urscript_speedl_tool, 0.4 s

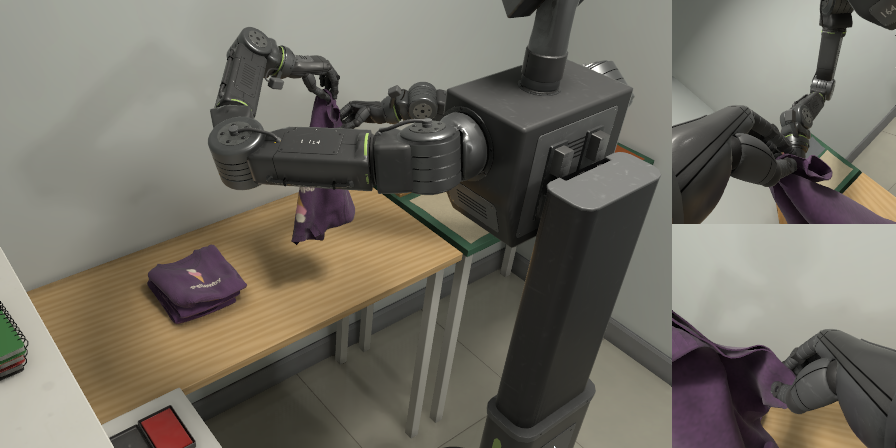R 31 789 1442, -73 52 -46, -56 -5 83, 0, tips 14 37 102, 17 50 105, 4 49 104, -10 45 102, -24 46 92. L 7 663 1355, 40 90 17, -83 44 -35, 0, tips 13 -37 103, 18 -48 105, 3 -48 104, -11 -43 102, -23 -44 91. Base. Camera 1181, 2 59 81, 100 -3 0

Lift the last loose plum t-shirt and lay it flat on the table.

speedl(in_tool([0.026, 0.021, -0.118, -0.03, -0.57, -0.20]), a=5) # right
rq_move(255) # right
set_thumb([0.000, 0.000, 0.000]) # right
set_index([0.000, 0.000, 0.000]) # right
set_middle([0.000, 0.000, 0.000]) # right
set_ring([0.000, 0.000, 0.000]) # right
set_little([0.000, 0.000, 0.000]) # right
speedl(in_tool([-0.014, 0.019, 0.017, 0.01, -0.02, -0.07]), a=5) # left
rq_move(255) # left
set_thumb([0.000, 0.000, 0.000]) # left
set_index([0.000, 0.000, 0.000]) # left
set_middle([0.000, 0.000, 0.000]) # left
set_ring([0.000, 0.000, 0.000]) # left
set_little([0.000, 0.000, 0.000]) # left
set_base([0.000, 0.000, 0.000])
